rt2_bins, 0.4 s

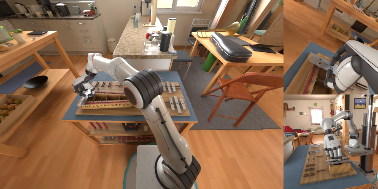R 479 560 817, -17 0 -99, 7 100 -1, 5, tips 25 47 155, 25 84 157, 9 64 89, -14 61 79, -31 59 73. Base. Head 0 48. Camera 20 158 1348, 67 0 -74, 0 -100 0

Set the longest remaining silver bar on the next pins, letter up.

0 128 128 130 128 128 128 255 128 128 128 128 128 128 128 128 128 128 128 128 128 128 128 128 128 128 128 128
